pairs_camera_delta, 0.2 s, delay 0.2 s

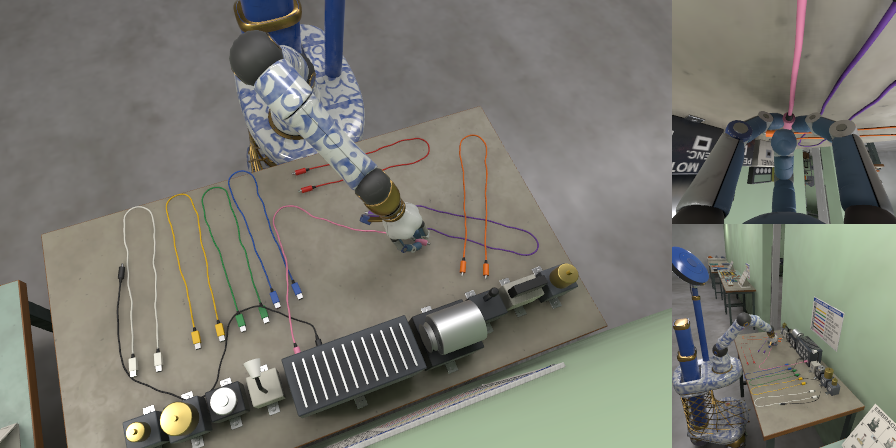R 200 43 1135, 50 47 72, 64 -77 6, 14, tips 0 -8 145, 10 13 142, 18 -10 95. Base. Camera 1086, 2 -40 -92

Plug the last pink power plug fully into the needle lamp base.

position x=-18 y=-18 z=-77 rotation rx=+0.2 ry=+2.7 rz=+6.2 grip=-14 thumb thumb_x=+0 thumb_y=+13 thumb_z=-8 index index_x=-11 index_y=-16 index_z=-9 middle middle_x=+0 middle_y=+0 middle_z=+0 | base forward=+0 left=+0 turn_left=+0.0
